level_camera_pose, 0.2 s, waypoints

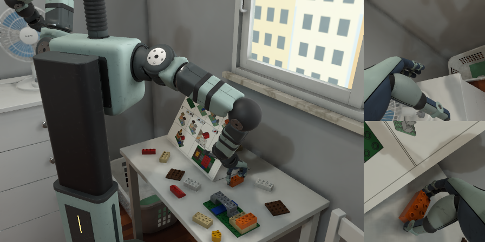R 202 770 1071, 0 100 2, 79 -1 61, 60, tips 13 3 105, 20 76 106, 5 75 105, -8 34 55. L -562 325 1425, 0 100 0, -41 0 -91, 81, tips 13 10 103, 18 -89 104, 3 -90 105, -11 -90 102. Base. Camera 792, -1 43 90, 100 1 0
R551692518500600502579499561060t500500500i500500500m500500500r500500500 L359581606500600500459500409081t500500500i500500500m500500500r500500500 B500500500

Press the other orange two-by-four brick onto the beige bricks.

R550689514500600502579499561044t501521499i499491500m500490498r500500498
